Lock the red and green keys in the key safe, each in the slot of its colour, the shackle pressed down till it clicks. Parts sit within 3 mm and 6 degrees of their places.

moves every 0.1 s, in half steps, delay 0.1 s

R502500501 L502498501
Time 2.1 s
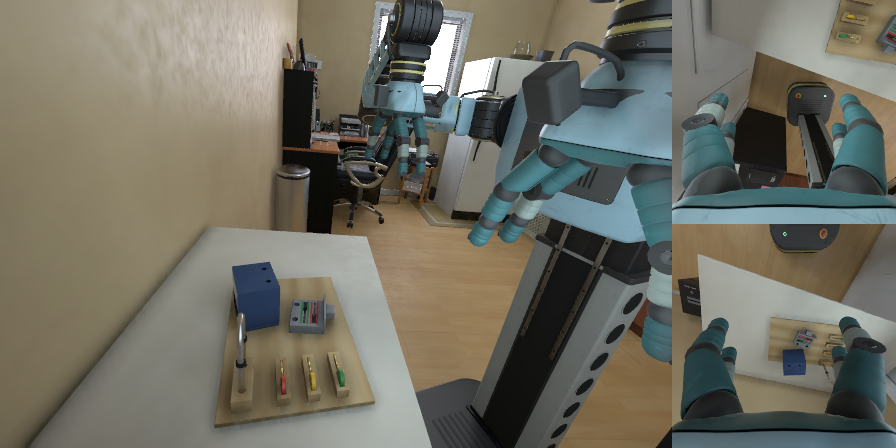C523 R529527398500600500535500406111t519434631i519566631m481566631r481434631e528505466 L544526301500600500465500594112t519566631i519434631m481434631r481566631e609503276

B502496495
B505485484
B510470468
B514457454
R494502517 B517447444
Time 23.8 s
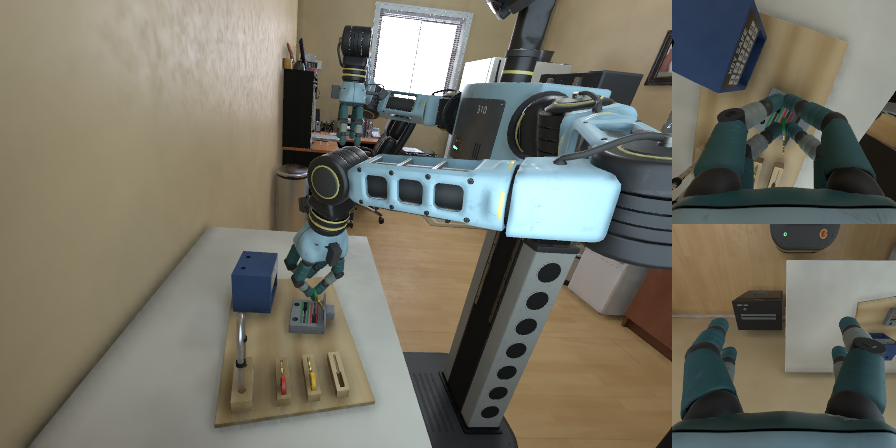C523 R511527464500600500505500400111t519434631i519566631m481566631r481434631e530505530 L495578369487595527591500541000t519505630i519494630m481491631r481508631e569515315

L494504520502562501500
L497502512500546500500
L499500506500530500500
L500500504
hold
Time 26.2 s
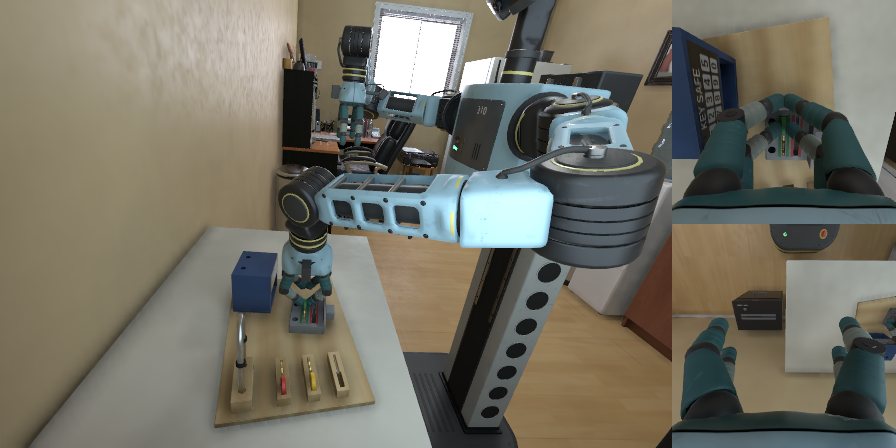C523 R511527464500600500505500400111t519434631i519566631m481566631r481434631e530505530 L494587372500595531600499505000t519508630i519493630m481491631r481509631e560519320

Lm500494500r500506500
Li500495501m500494501r500506500
Lm500495501r500505500
Lm500495501
L502490501r500500501
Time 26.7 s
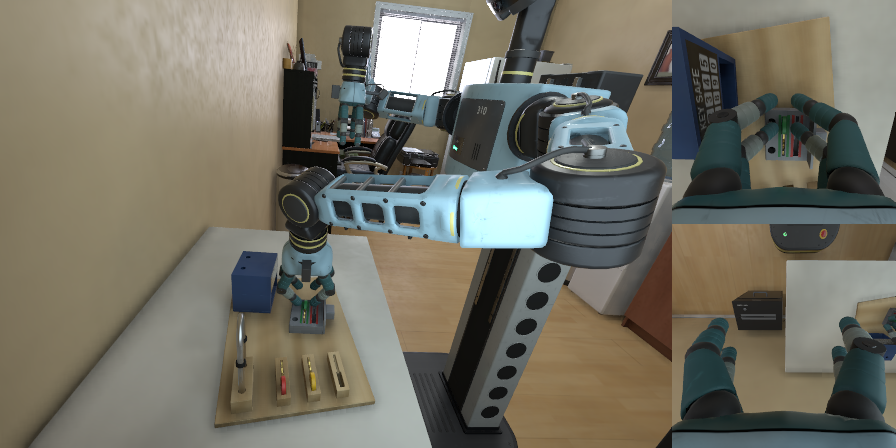C523 R511527464500600500505500400111t519434631i519566631m481566631r481434631e530505530 L494587372500595531600499505013t519515631i519485631m481485631r481517631e560519320

L502476501r500498500
L502468497500486500500m500499501
L504470490501460498500m500502500
L504478479502428497500
L505482463502400497500
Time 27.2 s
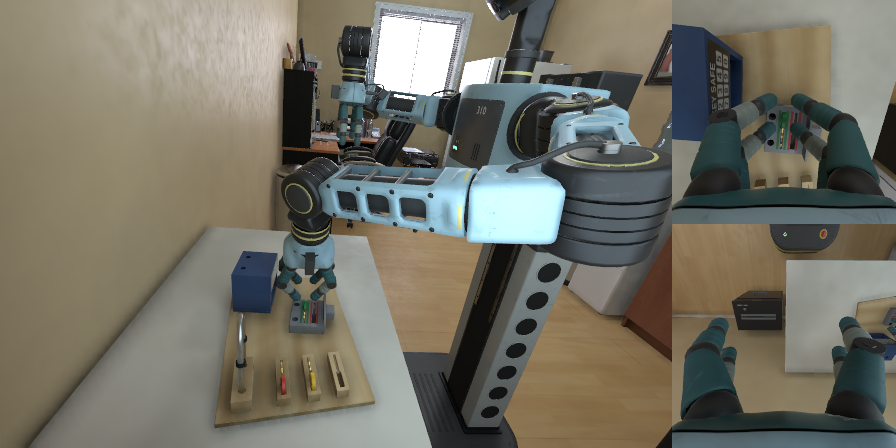C523 R511527464500600500505500400111t519434631i519566631m481566631r481434631e530505530 L494583371495595530598498522013t519515631i519485631m481484631r481515631e563517318

L504486448503382495500
L504488437503372495500m500501500
L503490431505368496500
L502490426505364496500
L501490423507364497500
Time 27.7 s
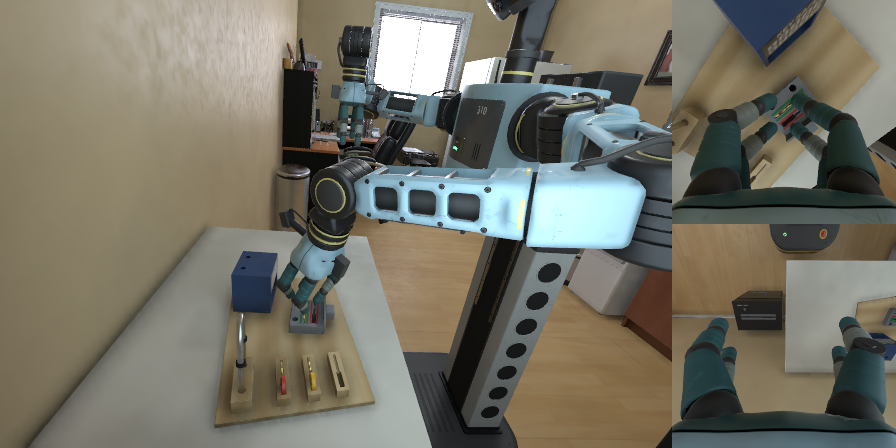C523 R511527464500600500505500400111t519434631i519566631m481566631r481434631e530505530 L494581360477595521556495583013t519515631i519485631m481485631r481515631e572515313

L501490423507364500500
L502492421507364500500
L502494421506364501500e512492496
L499494422506364501500e501490498
L498496423505364503500e489496503
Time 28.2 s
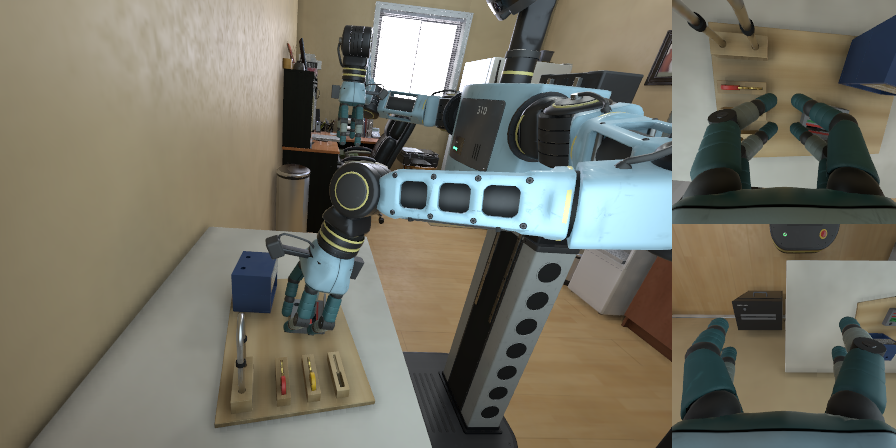C523 R511527464500600500505500400111t519434631i519566631m481566631r481434631e530505530 L493579343468595499467489594013t519515631i519485631m481485631r481515631e579513311

L497496425504366505500
L500498429501368506500
L498498435501376506500
L498500447500386504500
L499502460500402504500
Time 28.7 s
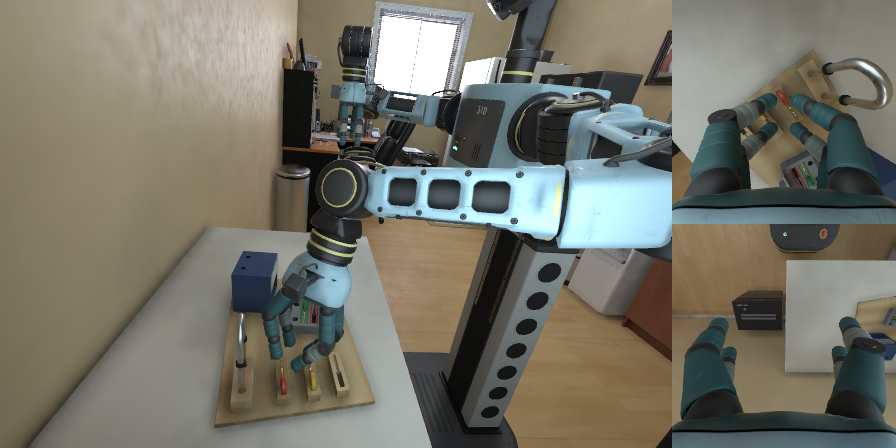C523 R511527464500600500505500400111t519434631i519566631m481566631r481434631e530505530 L493579328477594476407485532013t519515631i519485631m481485631r481515631e576513312

L499504471498418503500
L500504481498436503500
L502504489499452502500
L502502497499468502500
hold
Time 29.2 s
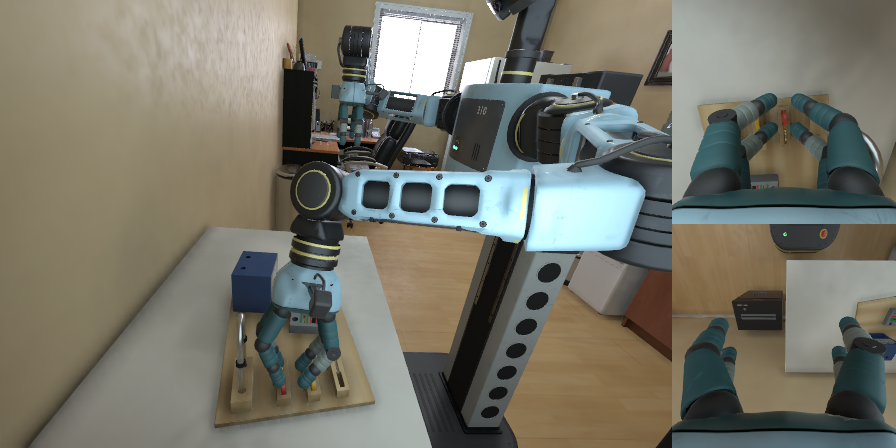C523 R511527464500600500505500400111t519434631i519566631m481566631r481434631e530505530 L493580323490594467403483482013t519515631i519485631m481485631r481515631e570515314

hold
hold
hold
L497508501500500493500
L493516500501500487500
L490526501503500483500
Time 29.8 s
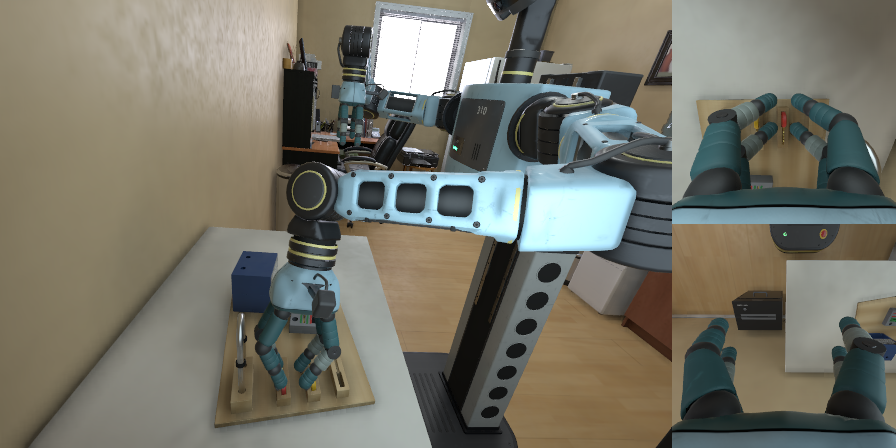C523 R511527464500600500505500400111t519434631i519566631m481566631r481434631e530505530 L493581322492594467404484478013t519515631i519485631m481485631r481515631e567516315

L490532501503502483500
L494532501
L499526502
L502516501501500498500
L503508502
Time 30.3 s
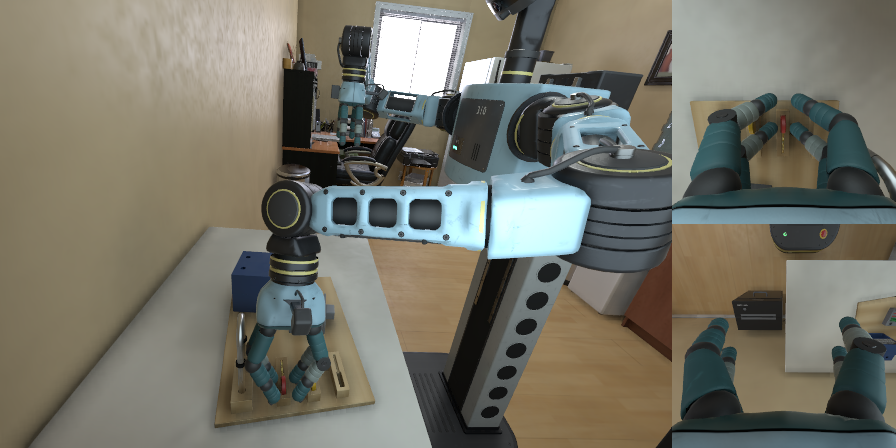C523 R511527464500600500505500400111t519434631i519566631m481566631r481434631e530505530 L491587322500595468402493479013t519515631i519485631m481485631r481515631e563518318

hold
hold
hold
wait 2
Lt500495500i500505500m500505500r500496500
hold
